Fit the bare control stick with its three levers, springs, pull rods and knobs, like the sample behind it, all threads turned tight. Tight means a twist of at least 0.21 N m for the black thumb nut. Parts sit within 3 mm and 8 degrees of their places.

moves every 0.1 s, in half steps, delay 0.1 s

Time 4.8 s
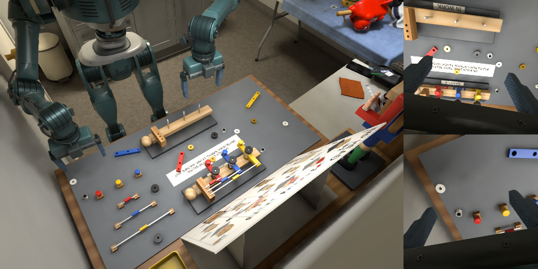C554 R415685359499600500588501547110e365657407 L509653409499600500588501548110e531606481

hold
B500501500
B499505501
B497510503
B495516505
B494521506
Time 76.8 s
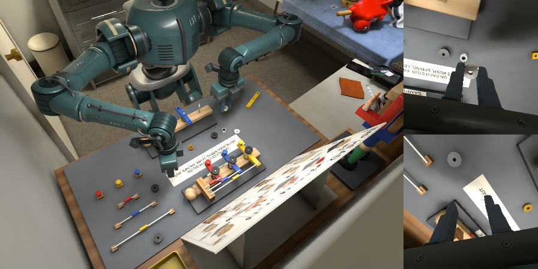C554 R483687351500600501474499597041e412626373 L528681415500600500582500557020e584631465

R486524393498436499500 L397482494
R488526394498438499500 L402486494
R488526394496440499500e556518488 L406488493
R491528399496446499500 L422492495
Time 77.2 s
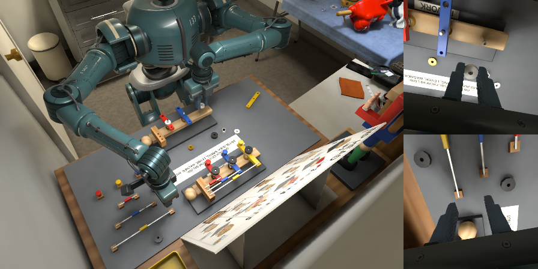C554 R480691331500600501438499578041e419631371 L509677414500600500582500557020e570628452

R491530405496452499500 L442494497
R495534427498462501500 L467496498
R499538456498476501500 L486498498
R502532480498486499500
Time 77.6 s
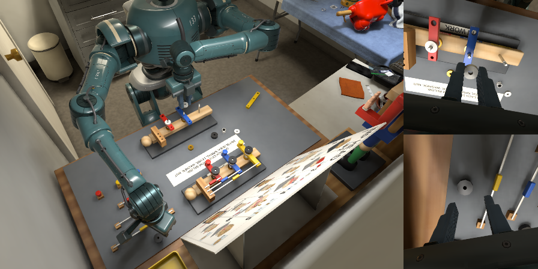C554 R477698310500600501413500550041e433637370 L494676413500600500582500557020e560626446

R502516492
R503504497
hold
R502500501 L500500500500498500500
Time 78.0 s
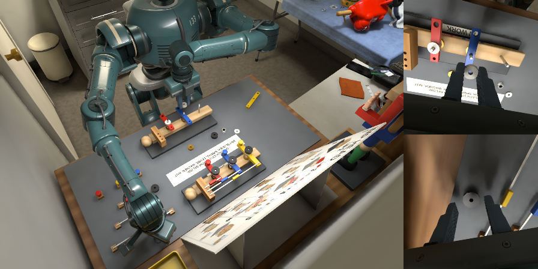C554 R477703306500600500409500542041e437640370 L493676412500600500582500557020e560626446

hold
hold
R498512499 L499514502
R496526499 L499528504
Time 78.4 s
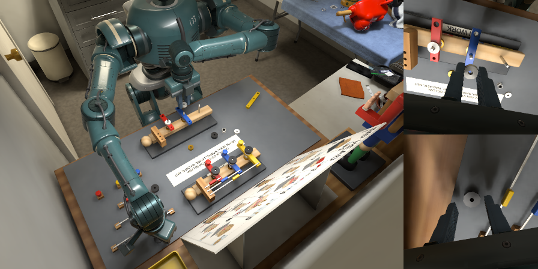C554 R477703306500600500409500542041e437640370 L493676413500600500581500558020e560626446

R496530499 L497536503
R500526500 L498534501
R501520502 L499534502
R500514500 L499532502
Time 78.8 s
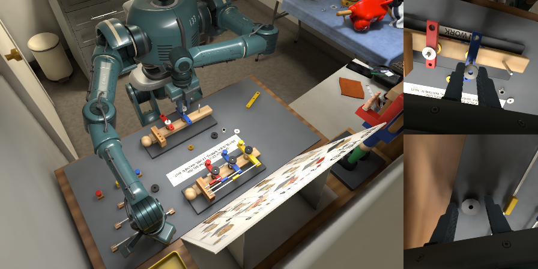C554 R476707306500600500409500542041e437643370 L492681413500600500581500558020e560629445

R500506500 L500524500
L500520500
R500506500 L501516498
L501512498
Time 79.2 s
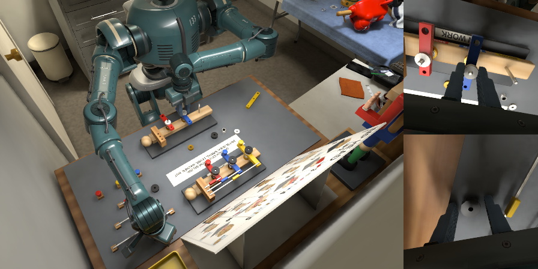C554 R476709306500600500409500542041e438644370 L492687413500600500581500558020e561632445

L501512498
hold
hold
R500504500500500500460 L501502498
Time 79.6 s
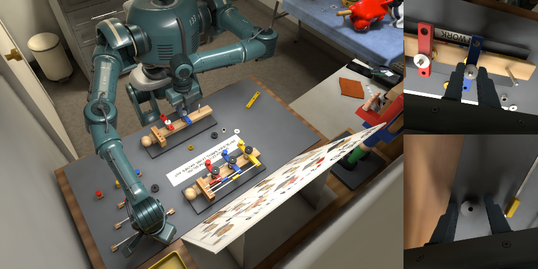C554 R476709306500600500409500542041e438644370 L492688413500600500581500558020e561632445

R500502500 L501494496
L501496496
L501502498
L500510500
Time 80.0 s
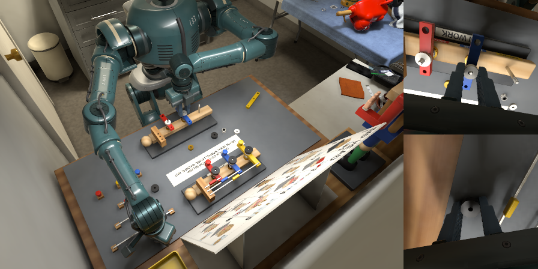C554 R476709307500600500409500542026e437644370 L492688413500600500581500558020e561632445

L498512499
hold
hold
L500512500
hold
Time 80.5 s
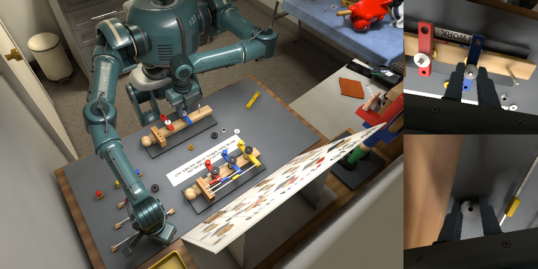C554 R476709307500600500409500542026e437644370 L492688413500600500581500558020e561632445

L500510500
L500502500
L500494500
L498496499
L498502499
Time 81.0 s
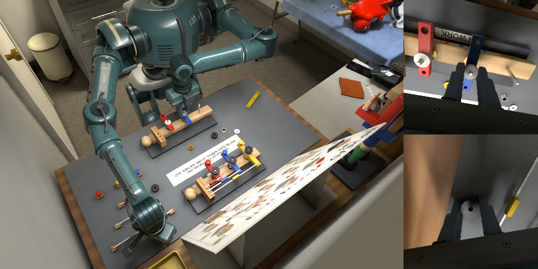C554 R476709307500600500409500542026e437644370 L492688413500600500581500558020e561632445

L500510500
L500512500
L500512500
hold
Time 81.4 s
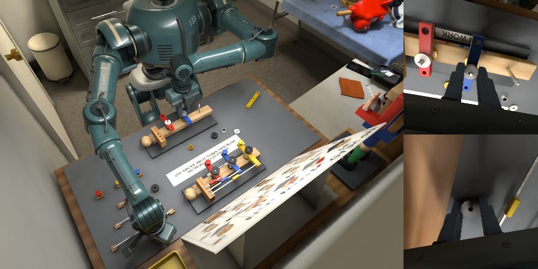C554 R476709307500600500409500542026e437644370 L492688413500600500581500558020e561633445

hold
L502502501
L501494502
L502496501
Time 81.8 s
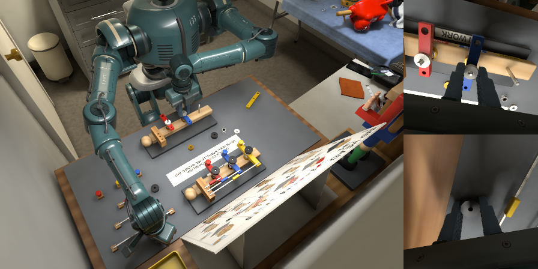C554 R476709307500600500409500542026e437644370 L492688413500600500581500558020e561633445

L500502500
L501506498
hold
hold
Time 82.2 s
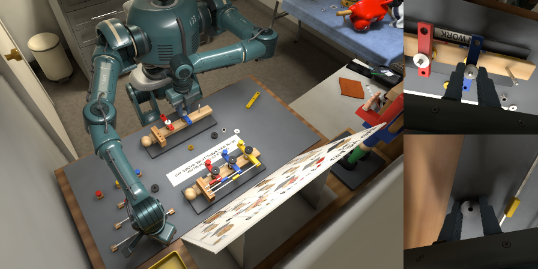C554 R476709306500600500409500542026e437644370 L492688413500600500581500558020e561633445

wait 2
L499502502
L499506502
L500508500
L500508500
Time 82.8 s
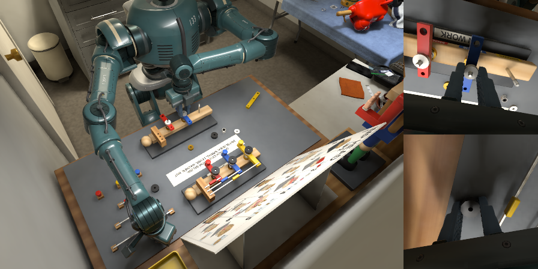C554 R476709306500600500409500542026e437644370 L492689413500600500581500558019e561633445

L500504500
hold
hold
L500500500500500500514
hold
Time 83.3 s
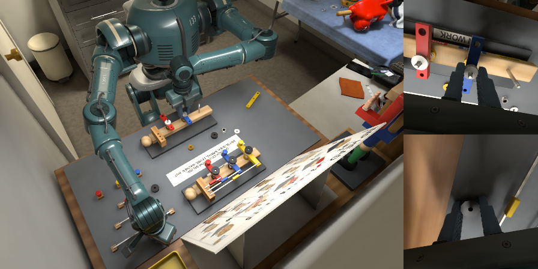C554 R476709306500600500409500542026e437644370 L492690413500600500581500558019e561633445

hold
hold
R501490498 L501488498
R501470498 L501468498
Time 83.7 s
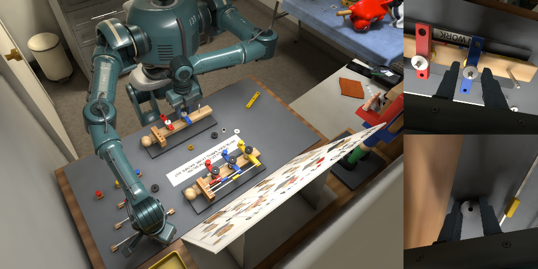C554 R476709306500600500409500542026e437644370 L492690413500600500581500558033e561633445

R500448513500494500500e475464499 L515454505e498488501
R499436537500480500500e444452500 L543452517e538470528
R498442564500464500500e422452502 L571462529
R499458587502452501500 L589476537
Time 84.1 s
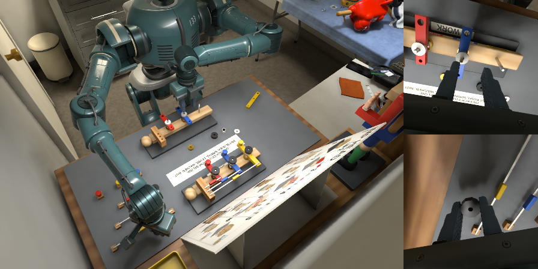C554 R476698311500600499406500533026e431637369 L498680415500600500581500558033e564629448

R499472600502442501500 L595490539
R500476604502434501500 L599494540
R500476604502432501500 L597494539
R499476606502428501500 L599494540501502498500
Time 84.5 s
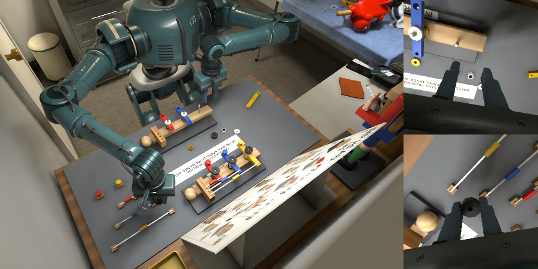C554 R476692332500600499401500490026e414632372 L519677424499600499581501558033e581628462

R500476604502426501500e454490515 L597496539
R499476602500426500500e462490514 L595494539
R499478602502426501500e474490511 L593494538
R500476604502424501500 L590494535
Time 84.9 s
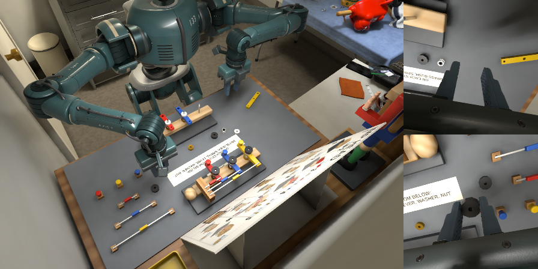C554 R476687354500600499420499441026e405630375 L540676432500600499582501557033e594630481

R500476604502424501500 L577496529
R499478606502426501500 L558496524
R500478604502430501500 L533498514
R500480604502434501500e504482501
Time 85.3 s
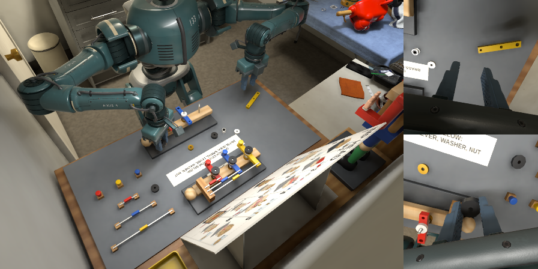C554 R476682376500600499462499407026e401628376 L554675438500600499582501557033e599633497

R499486600500438500500
R501492594500446500500
R501496580502458501500
R501500561502470501500
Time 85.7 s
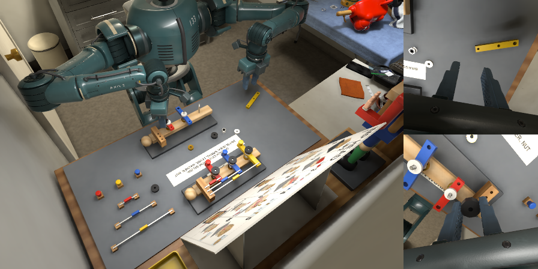C554 R476679395500600499500499400026e403625376 L555675439500600499582500557033e600633499

R500500535502484501500
R500500515
hold
hold
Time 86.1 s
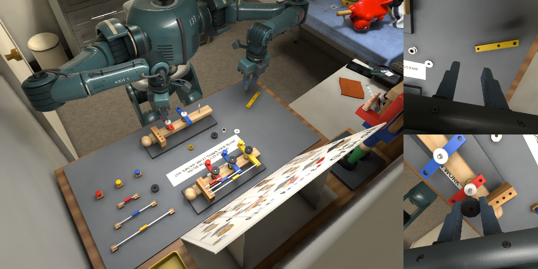C554 R476679404500600500515500401026e406624375 L555675439500600500582500557033e600633498

R506510500500500500500
R510520501
R510522501
R506520500
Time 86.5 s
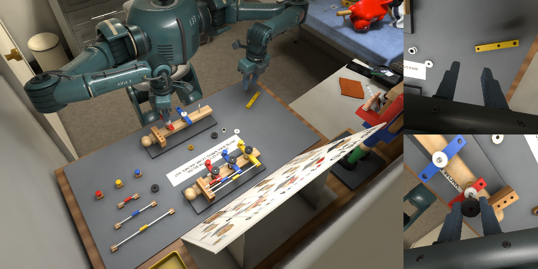C554 R477682404500600500515500401026e408625375 L555675439500600500582500557033e600633498

R504520499
R502518501
R500518500
R500520500e500500500
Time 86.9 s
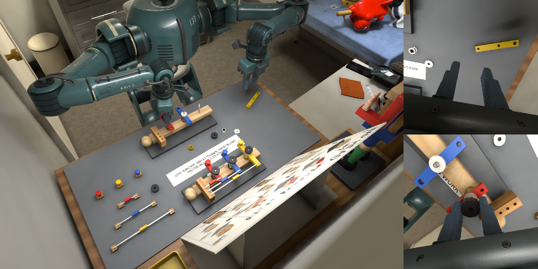C554 R478685404500600500515500401026e409627374 L555675439500600499582500557033e600633498

hold
R500504500
hold
hold
R500502500500548500500
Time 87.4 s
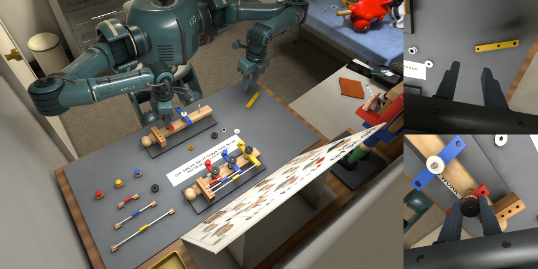C554 R478688404500600500515500401026e409626374 L555675439500600499582500557033e600633498

R500502500500596500500
R500502500500616500500
R500502500500620500500e499488502
R500502500500620500500
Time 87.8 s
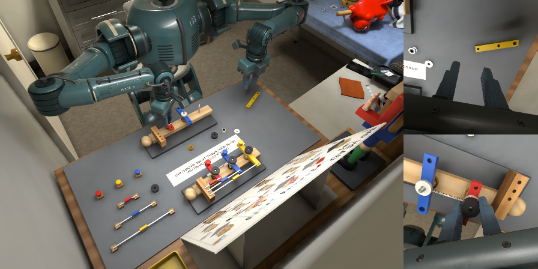C554 R478688404500600500451500413025e409626374 L555675439500600499582500557033e600633498

R501502498500620500500
R501502498500618500500e502494501
R501502498500618500500
R501502498500620500500e501488502
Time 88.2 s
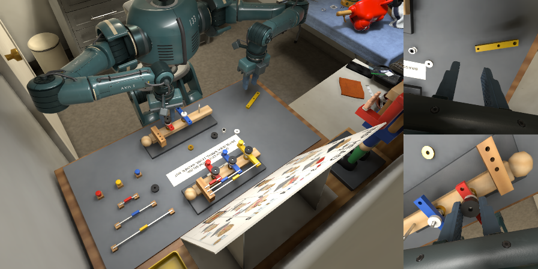C554 R478688404500600500402500482025e410624374 L555675439500600499582500557033e600633498

R501502498500618500500
R501502498500618500500
R501502498501618498500e499490504
R501502498501618498500
